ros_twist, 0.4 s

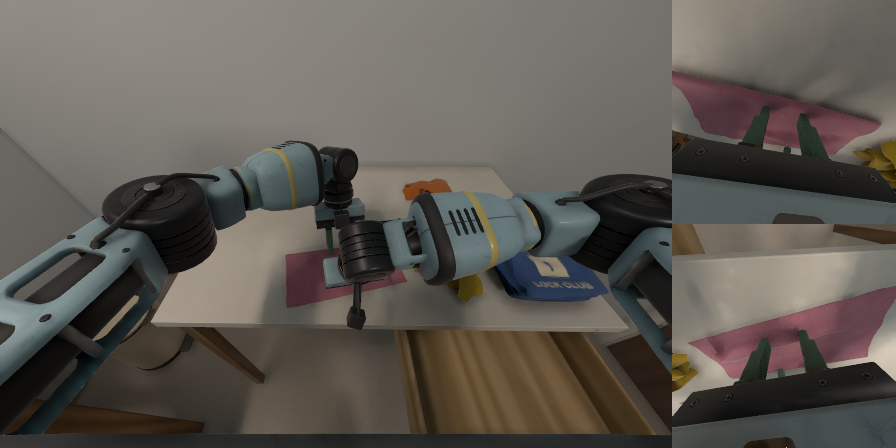R 461 -29 848, 34 6 -94, -17 98 0, 40. L 550 -12 846, -33 -6 -94, 19 -98 -1, 39. Base. Head 0 46. Camera 202 0 1293, 70 0 -72, 0 -100 0

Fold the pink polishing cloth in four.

right_twist: {linear: {x: -0.002, y: 0.000, z: -0.008}, angular: {x: 0.00, y: 0.00, z: 0.00}}
right_gripper: {position: 0.040}
left_twist: {linear: {x: 0.000, y: 0.001, z: -0.007}, angular: {x: 0.00, y: 0.00, z: 0.00}}
left_gripper: {position: 0.039}
cmd_vel: {linear: {x: 0.000, y: 0.000}, angular: {z: 0.000}}
head: {pan: 0.00, tilt: 0.00}
